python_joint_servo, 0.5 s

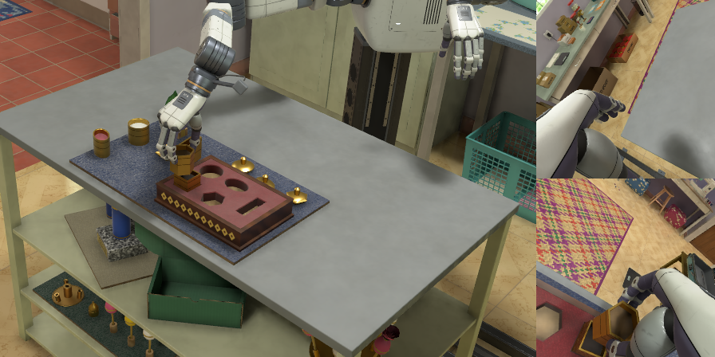R joints 79 71 -74 63 57 -67 50, 587 -681 146, 0 0 -100, 59 -80 0, 42, tips 15 17 124, 23 74 126, 7 73 125, -10 42 56, -22 41 51. L joints 120 17 -93 115 -99 88 -82, 450 -30 290, 0 0 -100, -100 0 0, 96, tips 15 12 123, 21 -106 124, 4 -106 125, -13 -107 122, -28 -104 102. Torso joints 646. Base. Camera 2106 -820 1087, -82 18 -55, 17 98 7
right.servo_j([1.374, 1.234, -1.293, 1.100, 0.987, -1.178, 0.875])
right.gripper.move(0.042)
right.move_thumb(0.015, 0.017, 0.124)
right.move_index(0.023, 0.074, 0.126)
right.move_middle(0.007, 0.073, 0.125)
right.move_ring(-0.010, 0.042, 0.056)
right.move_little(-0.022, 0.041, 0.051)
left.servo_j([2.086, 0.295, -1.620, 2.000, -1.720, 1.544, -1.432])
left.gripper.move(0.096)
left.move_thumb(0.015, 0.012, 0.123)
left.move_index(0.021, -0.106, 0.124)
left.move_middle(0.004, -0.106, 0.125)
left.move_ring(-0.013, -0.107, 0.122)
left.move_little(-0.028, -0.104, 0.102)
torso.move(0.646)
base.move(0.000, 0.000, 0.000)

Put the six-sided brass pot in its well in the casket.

right.servo_j([1.356, 1.094, -1.321, 1.082, 0.942, -1.172, 0.956])
right.gripper.move(0.027)
right.move_thumb(0.016, 0.035, 0.121)
right.move_index(0.023, 0.065, 0.124)
right.move_middle(0.006, 0.064, 0.123)
right.move_ring(-0.011, 0.042, 0.056)
right.move_little(-0.021, 0.042, 0.051)
left.servo_j([2.087, 0.296, -1.619, 2.001, -1.720, 1.545, -1.431])
